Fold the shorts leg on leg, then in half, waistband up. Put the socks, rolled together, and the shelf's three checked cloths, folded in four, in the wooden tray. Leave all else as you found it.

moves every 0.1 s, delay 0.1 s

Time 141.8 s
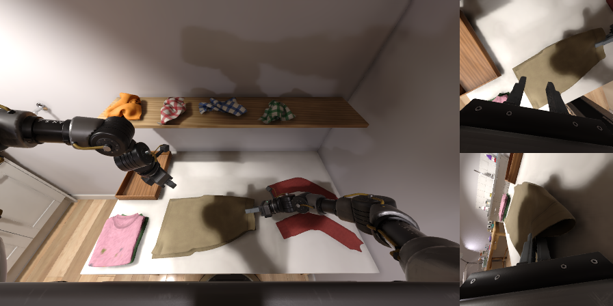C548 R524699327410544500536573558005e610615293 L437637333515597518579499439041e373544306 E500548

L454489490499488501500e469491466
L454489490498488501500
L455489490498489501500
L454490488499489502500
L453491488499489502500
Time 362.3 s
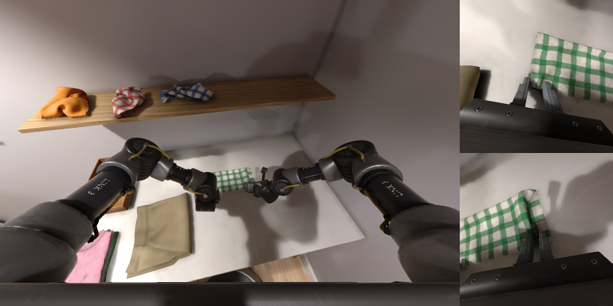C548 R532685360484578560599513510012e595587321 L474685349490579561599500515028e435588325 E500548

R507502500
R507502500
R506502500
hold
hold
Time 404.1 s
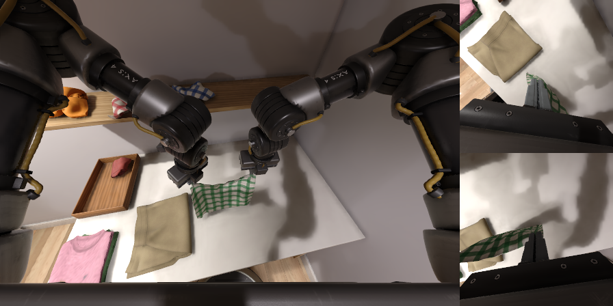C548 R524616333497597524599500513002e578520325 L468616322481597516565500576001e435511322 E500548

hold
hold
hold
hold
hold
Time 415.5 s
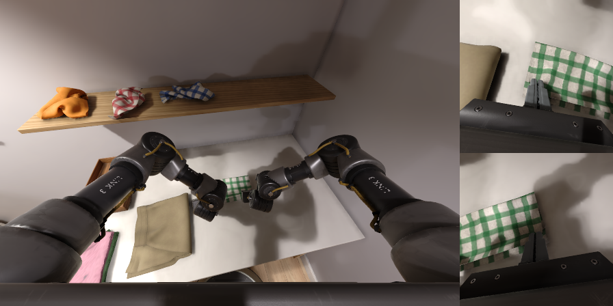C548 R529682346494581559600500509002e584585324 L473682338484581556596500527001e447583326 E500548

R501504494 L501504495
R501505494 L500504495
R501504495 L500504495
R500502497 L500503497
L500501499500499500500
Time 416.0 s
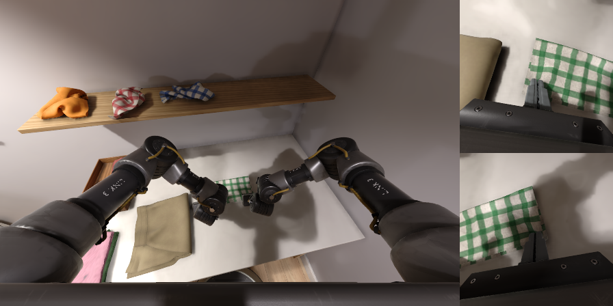C548 R529684343494581558600500510002e584587323 L473684335484581557596500527001e448586325 E500548

hold
hold
R500500500 L500500499
R500502500 L500502499
R500503500 L500503500
R500503500
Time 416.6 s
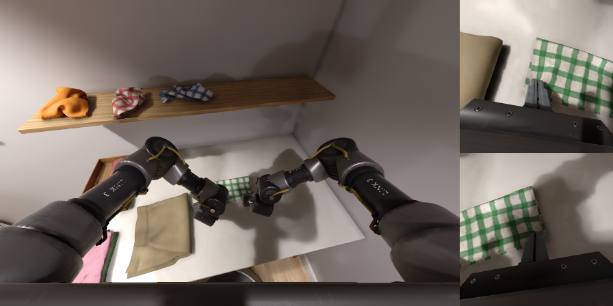C548 R529685343494581558600500510002e583587323 L473685335484581556596500528001e448587324 E500548

R501502501500499500511 L500501500500500500511
R502501501 L498501500
R505500501500500499518 L496501499500500500519
R505500501 L495500499
R505500501 L494500499
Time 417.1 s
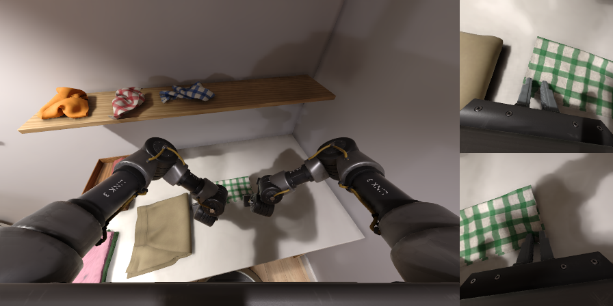C548 R530685344495581558599499510020e584587323 L472685335484581557596500527020e447587324 E500548

hold
R501499499
hold
hold
hold
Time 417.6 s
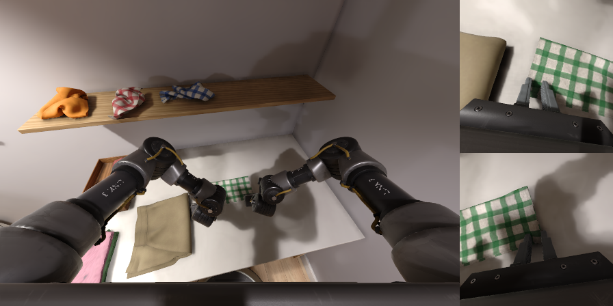C548 R532685344495581558599499510020e585586323 L471685335484581556596500527020e446587324 E500548

R500494500 L499495499
R501488499 L499489499500500499506
R503483500500499500500 L499485499
R504480500499498500503 L500484499499501500511e504484506
R507480502498496500500 L503486500496501500500e501480507
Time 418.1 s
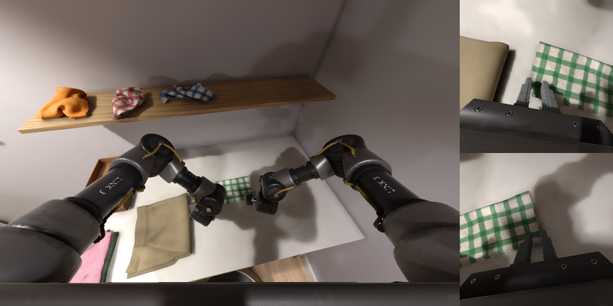C548 R533678344494581558599499512020e588582324 L470679334485581556596499527020e447582326 E500548

R510482505498494500505e521481500 L507489503494501499516
R513485508497493499500e526482498 L510491507493501498500
R515486509497493500500e530483495 L514492509493502498521
R517485511498493500500e530483493 L517493511493502498500
R518485511498492500504e529480493 L519493512492502498506
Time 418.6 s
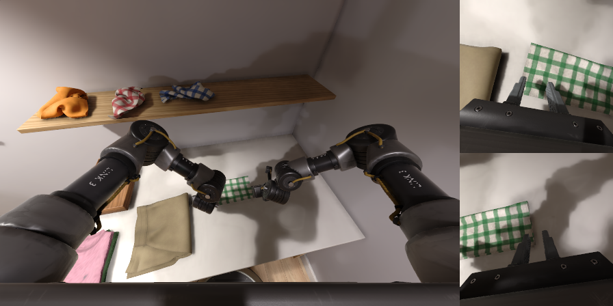C548 R540669348488584553597499524025e602572322 L477674338488588546597500524041e443574329 E500548

R518485511497492500500e529484490 L521494513492502498500
R517485511497493499500e528491488 L521495514493502498505
R516484510497493499500 L522496514493502498500
R514483508498493500500 L521497512493501497503
R512481507498494500500 L520499511493501497500
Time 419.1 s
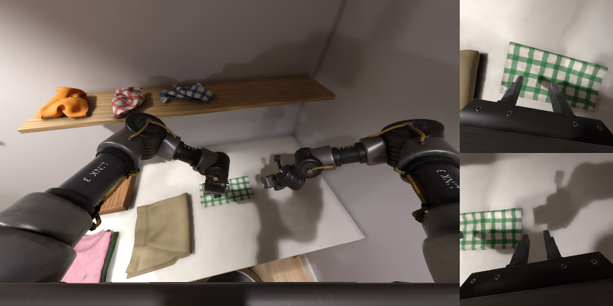C548 R548662353482586547593500536029e613566318 L487672344492593535598500521055e444570330 E500548

R511480506499494499500 L518501510493502498500
R511480506499494499500 L518503508493502499500
R510481506498494499500 L517505508493501499500
R508485505499495500500 L514505506495501498500
R505489503499496500500 L509504504497500499500
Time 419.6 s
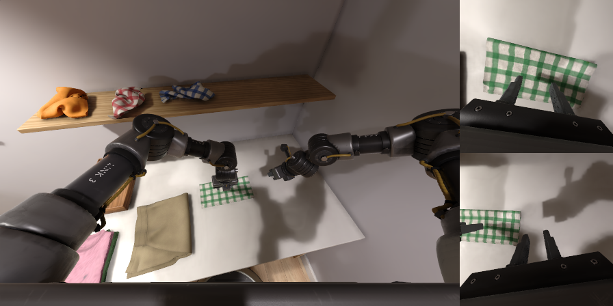C548 R554651356477588542588500547029e622556314 L497674350496598522598500519055e450571329 E500548

R502494500 L505502502
hold
R500500500 L499499500500500499500
hold
hold
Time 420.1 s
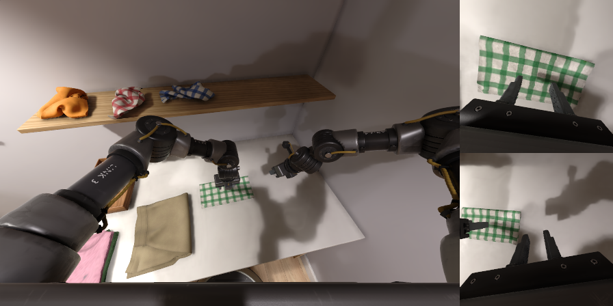C548 R555649357477588541588501548029e623554313 L498674350497598520598499519055e451571329 E500548

hold
hold
L500503499
L500507499
L499510499500500501500
L499511499
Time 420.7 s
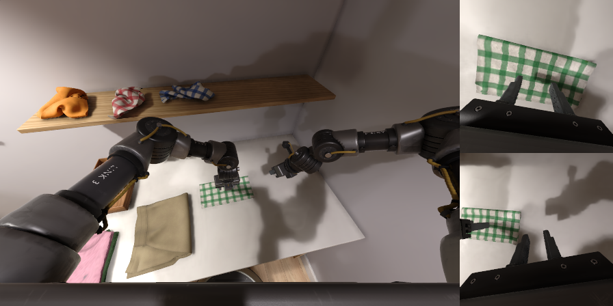C548 R555649357477588541588501548029e623555313 L498677350496598521598500519055e451573328 E500548

L499512498
L499512498
L499512498
L499512498
L499509499
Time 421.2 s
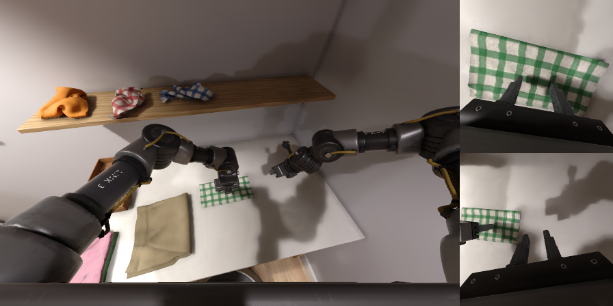C548 R555649357477588541588501548029e623555313 L498683349496598520598500519055e452578327 E500548

L499507500
hold
hold
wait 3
L501500500
hold
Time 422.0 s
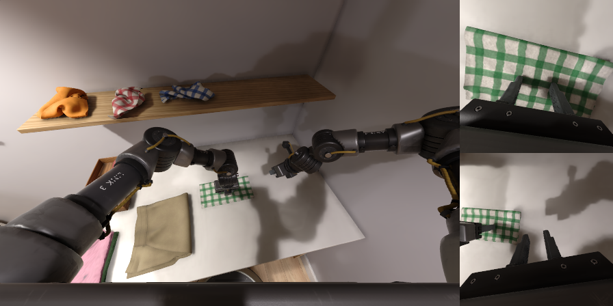C548 R555649357477588541588501548029e623555313 L497685349496598521598500519055e452579326 E500548

hold
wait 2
L499501500
L499502500
L499503501
L500503501
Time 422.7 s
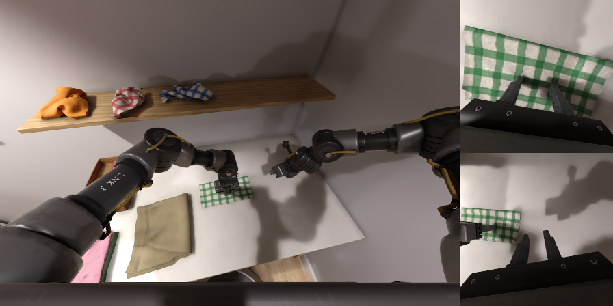C548 R555649357477588541588501548029e623555313 L497686349496598521598500519055e453580326 E500548

L500502500
L499503500500501500497
L499503500500501500496
hold
L500503500500500500497
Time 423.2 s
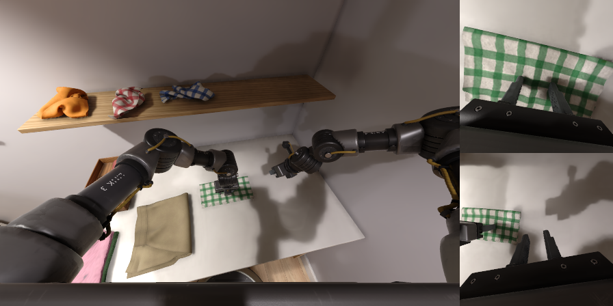C548 R555649357477588541588501548029e623555314 L497686349496598521598500518052e453580326 E500548

hold
L499503500500500500497
hold
L499503500500500500497
hold
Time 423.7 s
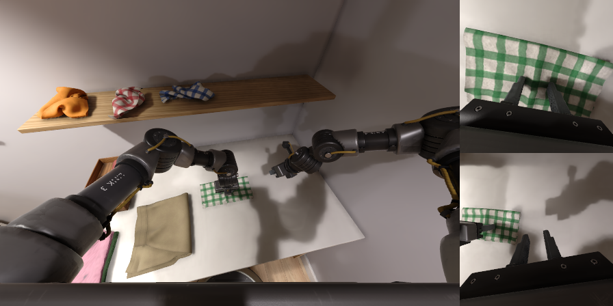C548 R555649357477588541588501548029e623555314 L497686349496598521598500518043e453580326 E500548

L500503500499500500497
hold
L499503500500500500497
hold
L499503500500500500497
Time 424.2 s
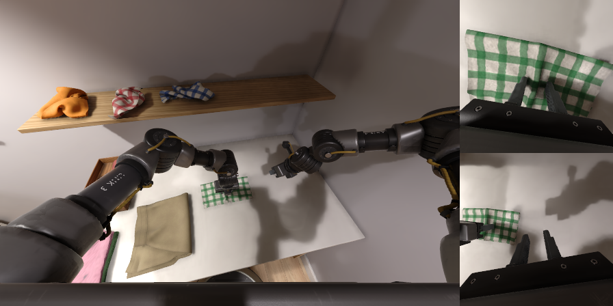C548 R555649357477588541588501548029e623555314 L498686350496598520598500518038e452580326 E500548

hold
L499503500500500501497
hold
L500503500500500500497
hold
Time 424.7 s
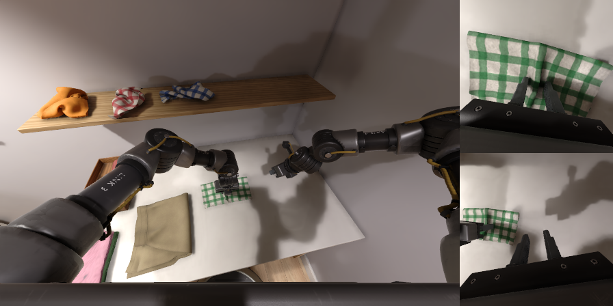C548 R555649357477588541588501548029e623555314 L498686350496598521598500518030e453580326 E500548

L499503500500500500497
hold
L499504500500500500497
hold
L499503500500500500497
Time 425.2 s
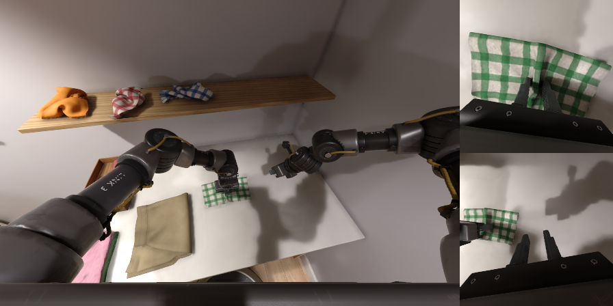C548 R555649357477588541588501548029e623555314 L498686350496598521598500518024e453580326 E500548

hold
L499503500499500500497
hold
L499503500500500501497
hold
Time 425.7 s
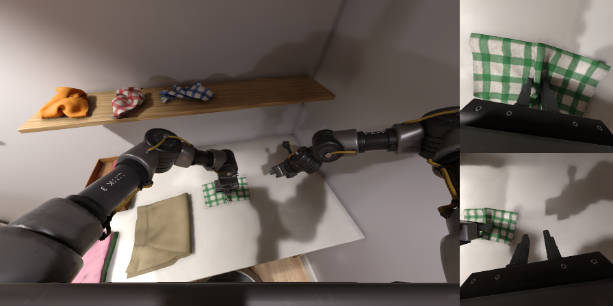C548 R555649357477588541588501548029e623555314 L498686350496598520598500518017e453580326 E500548

L499504499500500500497
hold
L499503499500500500497
hold
L499504500500500500497
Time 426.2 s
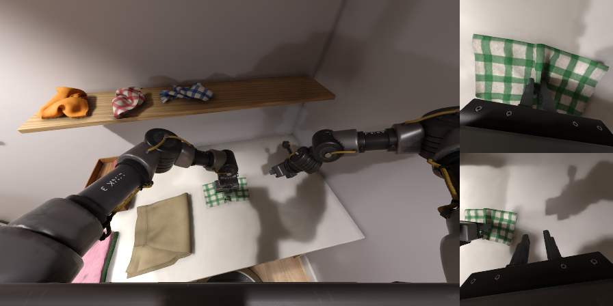C548 R555649357477588541588501548029e623555314 L498686350496598521598500518012e453580326 E500548

hold
L499503500499500500497
hold
hold
hold
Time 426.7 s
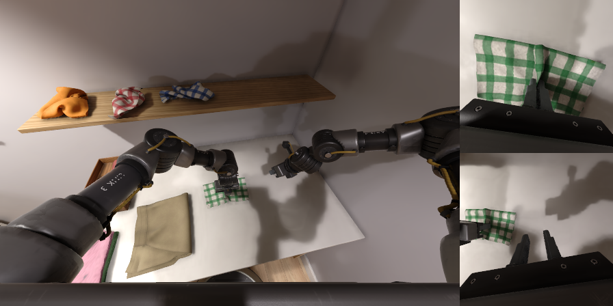C548 R555649357477588541588501548029e623555314 L498686350496598520598500518004e453580326 E500548

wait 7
L499500500500500500497
L499498500
L499495500500499501500
L499492500500499501504
L500490499
L500490499
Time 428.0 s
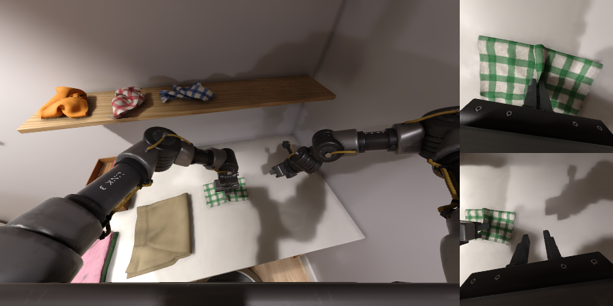C548 R555649357477588541588501548029e623554313 L497684349495598520598501519003e453579326 E500548

L500491499
L499491500
L499490500
L500490500
L500493499
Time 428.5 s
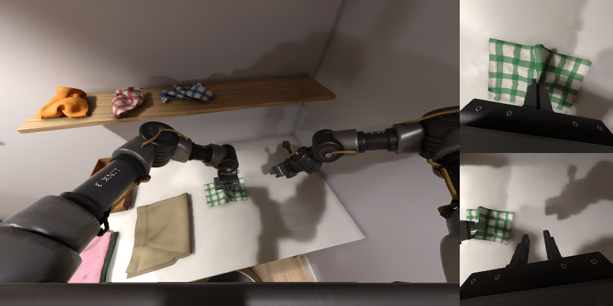C548 R555649357477588541588501548029e623554313 L497678349495598520598501519003e451574328 E500548

L500495500
hold
hold
L500500499501500500500
hold
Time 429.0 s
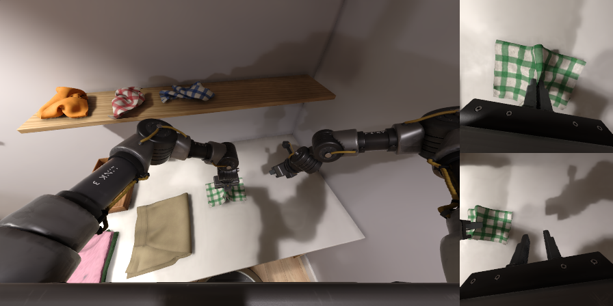C548 R555649357477588541588501548029e623555313 L497676349495598520598501519003e451574328 E500548

hold
hold
L499496500
L499492500
L500487501
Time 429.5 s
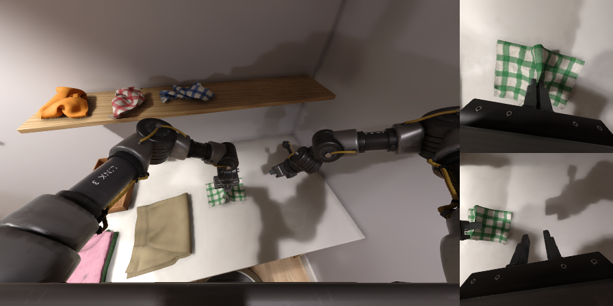C548 R555649357477588541588501548029e623555313 L497675349495598521598500519003e450572328 E500548

L500484500
L500483500
L500484500499500500500
L499484501
L499484501
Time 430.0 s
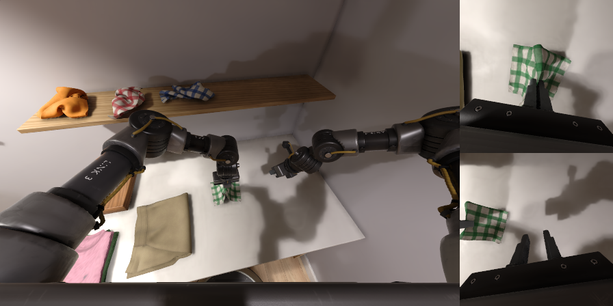C548 R555649357477588541588501548029e623555313 L497666349496598520598501519003e448566330 E500548

L499485501
L499485501500500499500
L498485501
L498485501
L497485501
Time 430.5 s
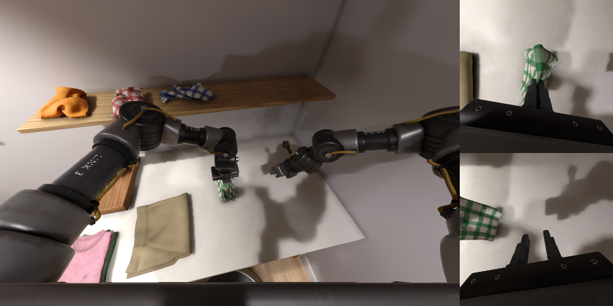C548 R555649357477588541588501548029e623555313 L496658350496598520598500519003e446561331 E500548

L495486501
L493486501e493487501
L491486501e493486502
L490487500
L489487500
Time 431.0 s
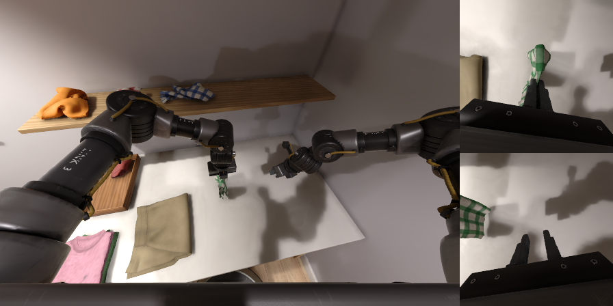C548 R555648356477588541588501548029e623554313 L492649350496598520598500519003e442553331 E500548

L489485502
L489488501
L491491500
L493494500
L496496501
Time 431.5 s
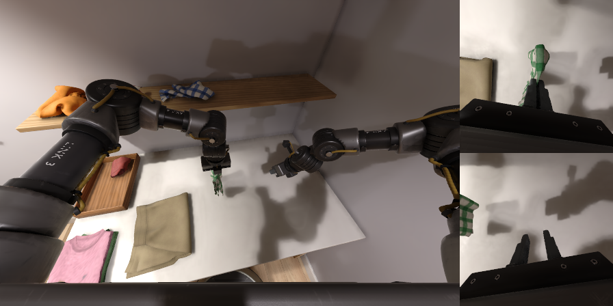C548 R555648357477588541588501548029e623554313 L487643351496598520598500519003e436549331 E500548

hold
L500500500
hold
hold
hold
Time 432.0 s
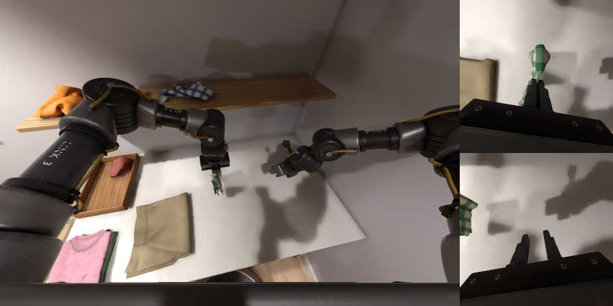C548 R555648357477588541588501548029e623554313 L487643351496598520598500519003e436549331 E500548

hold
hold
hold
hold
hold
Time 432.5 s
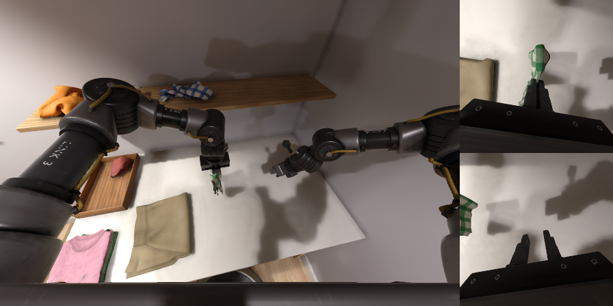C548 R555648357477588541588501548029e623554313 L487643351496598520598500519003e436549331 E500548

L494499500
L488499501
L482499503
L477499503
L476498503
